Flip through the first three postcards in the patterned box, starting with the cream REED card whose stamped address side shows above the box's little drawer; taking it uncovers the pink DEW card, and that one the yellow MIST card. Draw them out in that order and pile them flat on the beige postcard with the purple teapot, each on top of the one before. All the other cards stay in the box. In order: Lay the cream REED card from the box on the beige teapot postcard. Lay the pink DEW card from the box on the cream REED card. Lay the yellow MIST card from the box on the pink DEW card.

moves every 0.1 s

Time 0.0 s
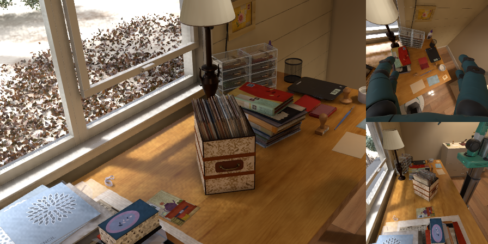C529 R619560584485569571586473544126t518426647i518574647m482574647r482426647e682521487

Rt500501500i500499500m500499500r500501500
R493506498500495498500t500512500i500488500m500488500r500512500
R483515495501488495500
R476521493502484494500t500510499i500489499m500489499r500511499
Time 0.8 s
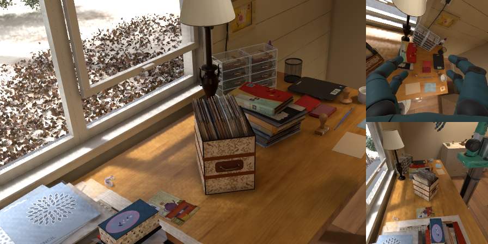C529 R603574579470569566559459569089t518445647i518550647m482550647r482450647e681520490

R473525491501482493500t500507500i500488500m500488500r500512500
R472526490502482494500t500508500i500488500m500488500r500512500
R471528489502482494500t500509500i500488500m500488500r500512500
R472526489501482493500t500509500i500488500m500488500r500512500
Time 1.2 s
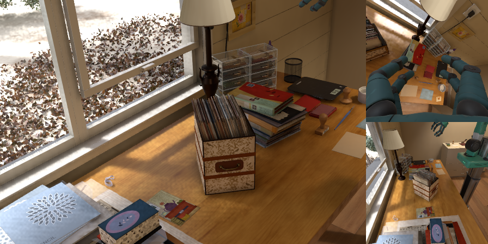C529 R591585575461571559535452581065t518455646i518536647m482536647r482464647e676519495

R474525489501482493500t500509500i500488500m500488500r500512500
R479522491502482493500t500511500i500489500m500489500r500511500
R483518492502482494500t500512500i500495500m500495500r500505500
R485516492501482494500t500512500i500496500m500496500r500504500
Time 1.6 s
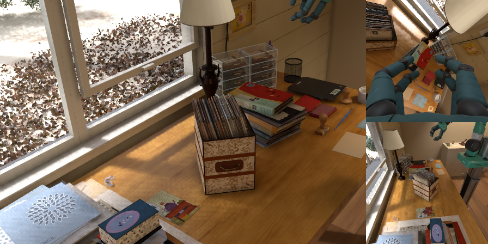C529 R583593571455573551511448585043t518466647i518525647m482525647r482475647e670519500

R485516492501482493500t500505500
R483517492502482493500t500506499i500487497m500487497r500513497
R483517491502482493500t500505500i500499500m500499500r500501500
R482518490502482493500t500508498i500490497m500490497r500510497
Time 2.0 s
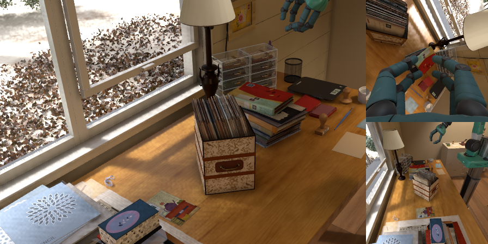C529 R575601566450577539480446582027t518476646i518519646m482519646r482481646e664519504

R482519489502482493500t500515495i500483493m500483493r500517493
R481520489502482493500t500500501i500504501m500504501r500496501
R481520489502482493500i500510503m500510503r500490503
R482521489501482493500
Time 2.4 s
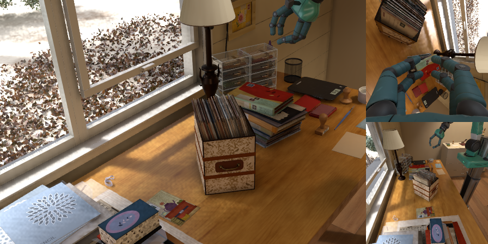C529 R568610561450582528454447572025t518479646i518519646m482519646r482481646e655520509

R482521489501482493500
R481520489502482493500t500499500
R481520488502481493500
R481520488502482493500
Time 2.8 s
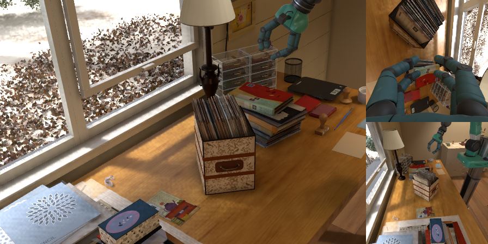C529 R561618557452586519434451557030t518477647i518523646m482523646r482477646e646522514

R481520489502482493500
R481520489502482493500
R481520489501482493500
R481520489501482493500
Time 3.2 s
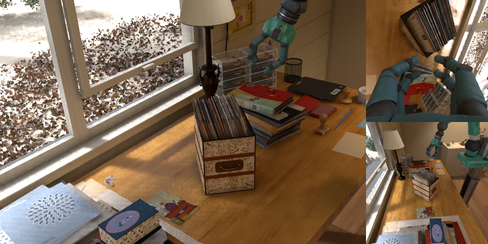C529 R552628551459591508415459534030t518477647i518523646m482523646r482477646e635526518

R481520489502482494500
R481520489502482494500
R481520489502482493500
R483519491501483493500
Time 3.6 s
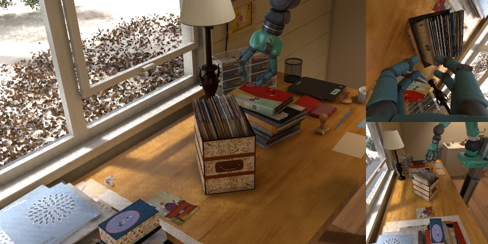C529 R544636546467594501406467508030t518477647i518523646m482523646r482477646e623532521

R487517493501484494500
R491521494501486495500
R493529495501489496500
R494526497501493497500
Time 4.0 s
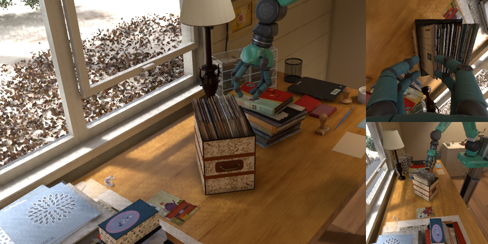C529 R541647543474597497404474490030t518477647i518523646m482523646r482477646e613539523

R497513499
hold
hold
R500501500
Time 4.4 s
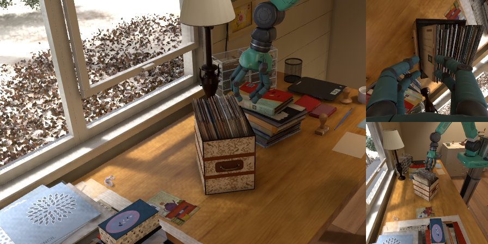C529 R540648543475597497404474489030t518477647i518523646m482523646r482477646e611540523

R498506498
R497510496
R498509497
R499505499
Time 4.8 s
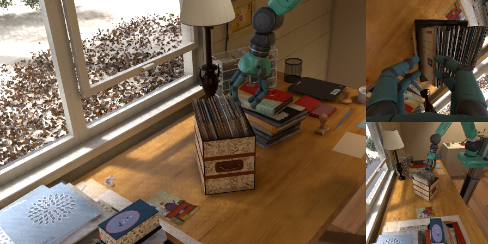C529 R539652542475597497404474489030t518477647i518523646m482523646r482477646e609542523

R501503500
R502502500
hold
hold
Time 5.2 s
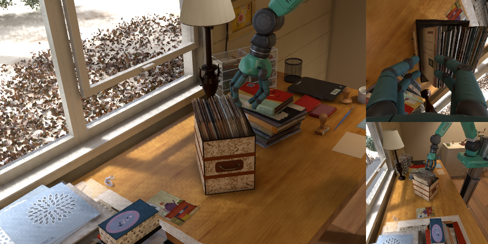C529 R540652542474597497404474489030t518477647i518523646m482523646r482477646e609542523

R500501500
hold
hold
hold
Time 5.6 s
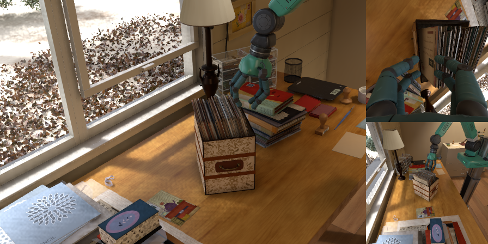C529 R540652542474597497404474489030t518477647i518523647m482523647r482477646e609542523

R502500500
R505500501
R508500501
R510500501
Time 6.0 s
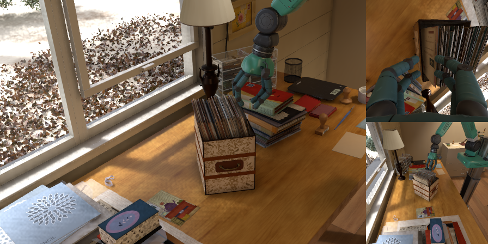C529 R542652542474597497404474489031t518477647i518524647m482524647r482477646e610541523

R512500501
R512500501i500499500m500499500
R510501500
R506501500
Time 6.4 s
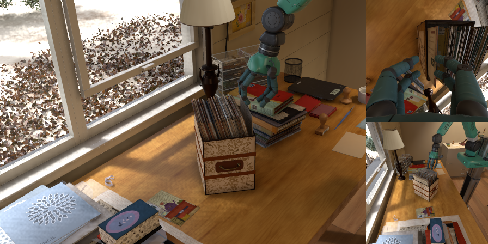C529 R547652543474597497404474489030t518477647i518523647m482523647r482477646e613539524

R503501500
Ri500499500m500499500
hold
Rm500498500
R497501500
R494501500
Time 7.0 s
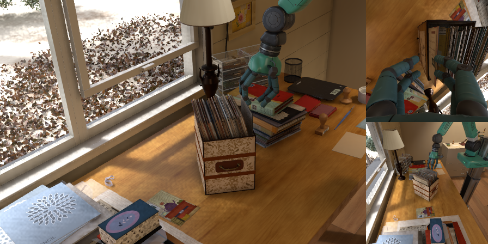C529 R547652543474597497404474489030t518477647i518523647m482523647r482477646e613539524

R491502499
R490502499
R489502499
R489503499500500500500
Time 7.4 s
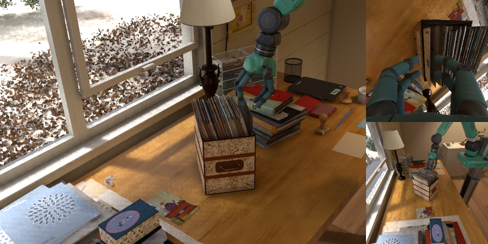C529 R543652542474597497404474489030t518477647i518522647m482523647r482477646e611541523

R491502499
R495501499
R499498500
R502496500
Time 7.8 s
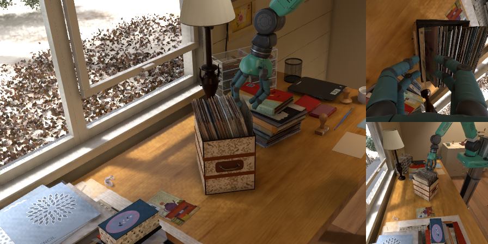C529 R540652542474597497404474489030t518477647i518522647m482523647r482477646e610542523

R503496501
R504499501m500501500
R506505501
R506508500
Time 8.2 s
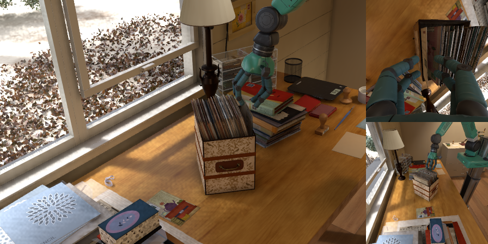C529 R542652542474597497404474489030t518477647i518522647m482522647r482477646e611541523

R504506500
hold
hold
hold
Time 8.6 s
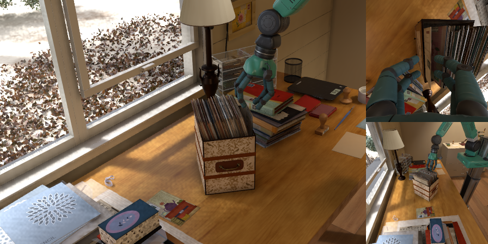C529 R543653542474597497404474489030t518477647i518522647m482523647r482477646e611541524

R499503499500500498500t500505500i500495500m500495500r500505500
R498505499500500495500
R497508500501500494500t500505500i500495500m500495500
R496508500501500494500t500505500i500495500m500495500r500505500
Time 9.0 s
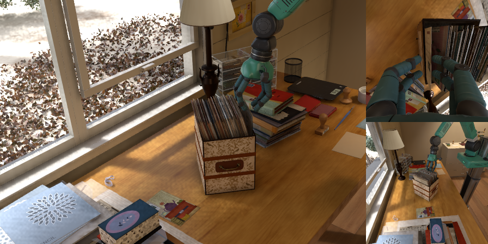C529 R543656542481598498403481489019t518482647i518518647m482518647r482482646e608543524

R497506500t500505500i500495500m500495500r500505500
R496502500t500505500i500495500m500495500r500505500
R497501500t500505500i500495500m500495500r500505500
R496500499t500505500i500495500m500495500r500505500
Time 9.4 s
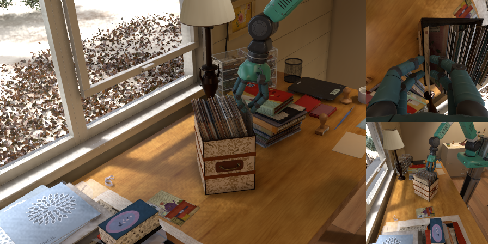C529 R541657542483598498402482489007t518489647i518512647m482512647r482488647e606545524

Rt500505500i500495500m500495500r500505500
R499500500t500505500i500495500m500495500r500505500
Rt500505500i500495500m500495500r500505500
Rt500501500i500499500m500499500r500501500
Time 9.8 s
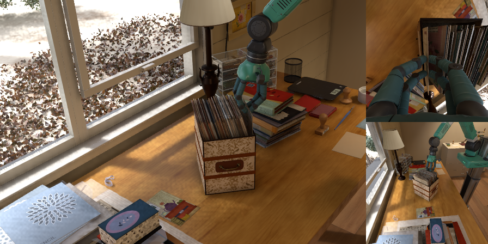C529 R541657542483598498402482489000t518493647i518508647m482508647r482492647e605545524

Rt500509495i500487493m500487493r500512494
Rt500517490i500475485m500475485r500524486
Rt500523486i500468479m500469479r500531480
R499498500i500470480m500470480r500529481
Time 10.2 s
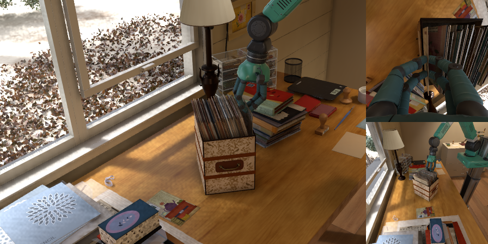C529 R541657542483598498402483489000t518495646i518506646m482506646r482495645e605545524

R499495500t500521487
R499491500r500528482
R499488500
R499482500
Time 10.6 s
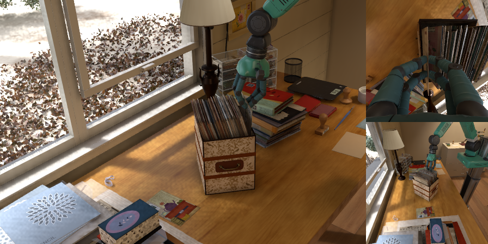C529 R540653542483598498402483489000t518495646i518506646m482506645r482495645e607544523

R500475500
R501463500
R501454500
R501449500
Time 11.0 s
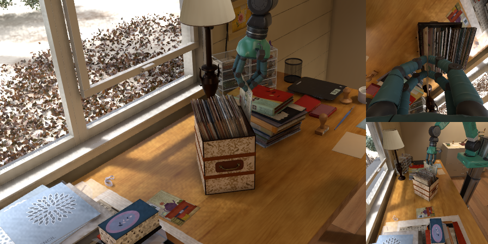C529 R541636542482598498402482489000t518495645i518506646m482506645r482495645e613539521

R501453500
R501470500
R500489500
hold
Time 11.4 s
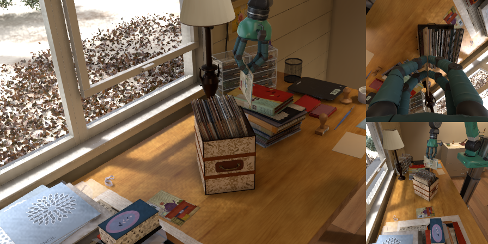C529 R541625542482598498402482489000t518495645i518506646m482506645r482495645e618535519

hold
hold
hold
R481500489500504502500
R462499478500507505500
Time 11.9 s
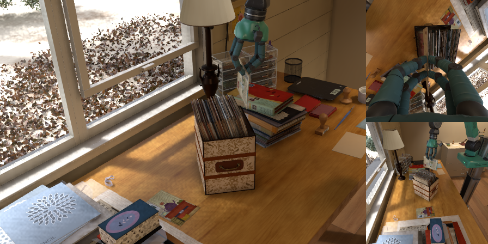C529 R536625539481598499402480492000t518495645i518506646m482506645r482495645e616536519

R452499472501508507500
R453499473501508507500
R455498474500508507500
R454499473500509507500
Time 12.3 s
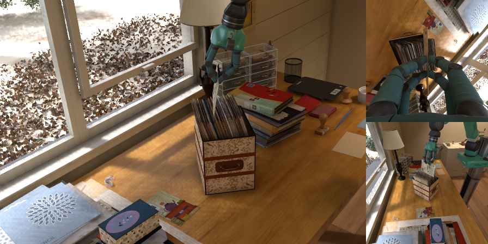C529 R516625527471596502404471504000t518495645i518506646m482506645r482495645e606542513

R454502473501509507500
R455506473501509508500
R457513474501509508500
R458520475500509508500
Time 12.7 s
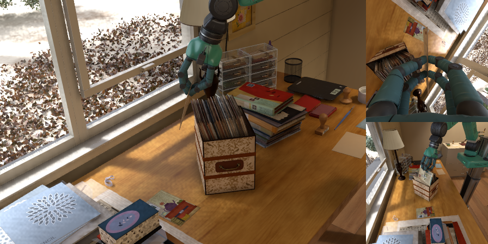C529 R499627517463593507408463515000t518495645i518506646m482506645r482495645e595551507

R462529478500506506500
R467537481500503503500
R474543486
R479547489
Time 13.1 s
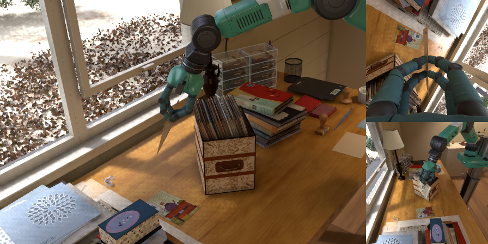C529 R484645508460591509411458520000t518495645i518506646m482506645r482495645e584567502

R485550491
R488552493
R489552494
R490553494
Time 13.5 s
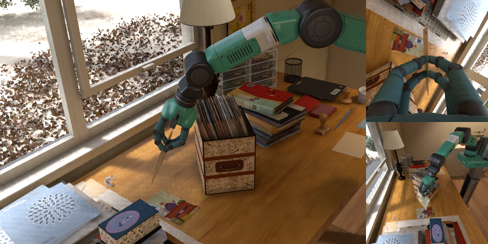C529 R479667505459591509411458520000t518495645i518506646m482506645r482495645e576582500

R490552494
R490551494i500469480r500527483
R490549495
R492545496
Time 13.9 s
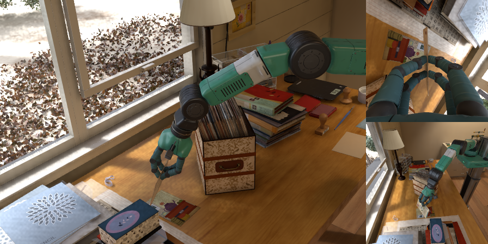C529 R475688503459591509411458520000t518495646i518506646m482506645r482495645e571601499

R495533497
R498519499
R500508500
hold
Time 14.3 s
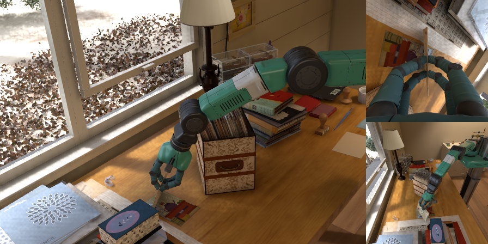C529 R474695502459591509411458520000t518495646i518506646m482506645r482495645e570611498

R500500500
hold
Rt500516491i500476486m500477487r500521488
Rt500506497i500491496m500492496r500508496
R500501500t500499500i500501500m500501500r500499500
Rt500497500i500503500m500503500r500497500
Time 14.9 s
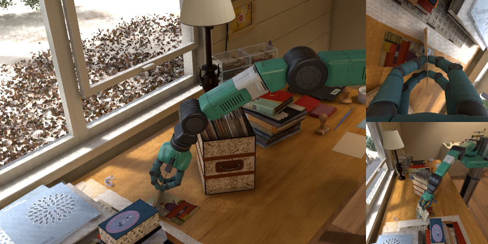C529 R474696502459591509412458520000t518494646i518507646m482507646r482493646e570611498

Rt500495500i500505500m500505500r500496500
Rt500484500i500516500m500516500r500484500
Rr500485501
Ri500511501m500511501
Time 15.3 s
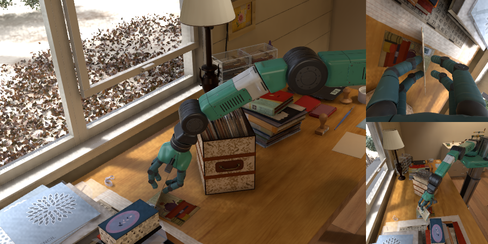C529 R474696502459591509412458520023t518480646i518519646m482519646r482482646e570612498

Rr500495501
hold
hold
hold
R501501500
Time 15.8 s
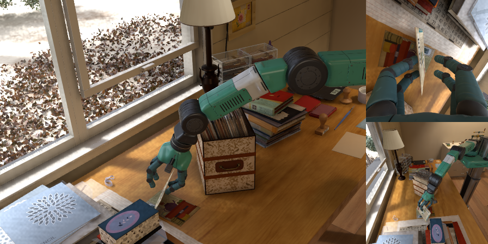C529 R474696502459591509412458520031t518477646i518523647m482523647r482477647e570612498

R505505499500500499500
R509509497500500497500
R512513496499500497500
R513516496499500497500
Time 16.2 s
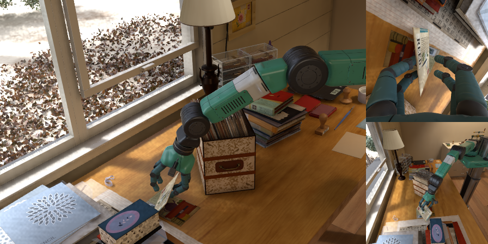C529 R478699501462592509410461520031t518477646i518523647m482523647r482477647e570611498

R512518497
R511520497500500498500
R509519498499500498500
R507517499499500498500
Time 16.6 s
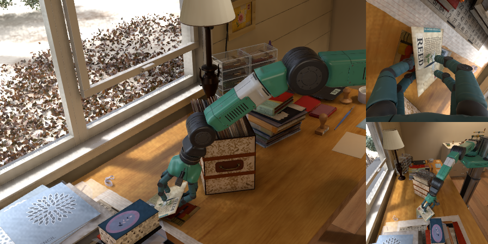C529 R482706500464593509409463521031t518477646i518523647m482523647r482477647e570612497

R507514499
R508511498500500499500
R508505498500500498500
R508502498
